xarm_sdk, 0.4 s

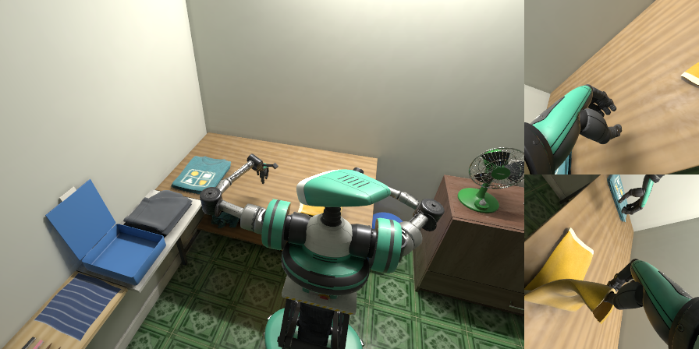R 526 4 182, 52 -12 -84, 22 97 0, 2, tips 17 36 126, 21 53 126, 6 52 127, -12 47 122, -28 49 109. L 531 398 149, 0 0 -100, -100 -1 0, 28, tips 15 -25 124, 21 -68 125, 4 -68 125, -12 -69 122, -28 -71 109. Base. Camera -764 -4 1238, 75 24 -61, 28 -96 -3
right.set_servo_cartesian([526.5, 3.7, 181.9, 180.0, 32.3, 167.1])
right.set_gripper_position(15)
right.move_thumb(16.6, 35.7, 126.0)
right.move_index(21.1, 52.5, 126.3)
right.move_middle(5.8, 52.4, 127.0)
right.move_ring(-12.3, 47.0, 121.6)
right.move_little(-27.9, 48.8, 109.2)
left.set_servo_cartesian([531.3, 398.0, 149.2, 179.8, 0.0, -89.6])
left.set_gripper_position(251)
left.move_thumb(15.1, -24.8, 124.3)
left.move_index(21.0, -68.2, 125.1)
left.move_middle(4.0, -68.1, 125.1)
left.move_ring(-12.4, -69.0, 121.8)
left.move_little(-28.0, -70.6, 109.3)
base.move(0.0, 0.0, 0.0)

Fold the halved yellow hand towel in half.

right.set_servo_cartesian([526.8, 36.0, 155.8, 191.5, 34.5, 173.9])
right.set_gripper_position(0)
right.move_thumb(19.4, 77.5, 104.7)
right.move_index(18.6, 29.3, 115.8)
right.move_middle(4.8, 38.2, 119.2)
right.move_little(-27.8, 49.5, 109.2)
left.set_servo_cartesian([531.2, 397.8, 148.9, 179.8, 0.0, -89.6])
left.move_thumb(15.1, -24.9, 124.3)
left.move_index(21.0, -68.2, 125.0)
left.move_ring(-12.3, -68.5, 121.8)
base.move(-0.1, 0.0, 0.0)
